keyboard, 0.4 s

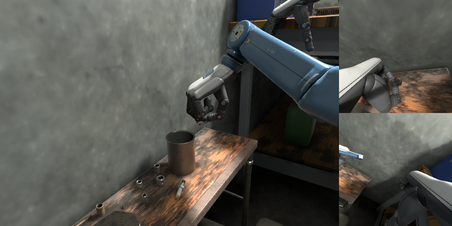R 416 102 851, 0 100 0, -73 0 68, 136, tips 21 -15 175, 30 148 177, 6 149 178, -18 150 173, -40 147 146. L 103 306 665, 7 100 0, 99 -7 -12, 0, tips 25 -57 154, 26 -75 156, 9 -64 89, -14 -60 80, -31 -60 73. Camera 909, -2 37 93, 100 7 0

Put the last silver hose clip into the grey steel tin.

L> a45 r32 s52 k1 l9 thumb 0 -2 -1 index 1 2 -1
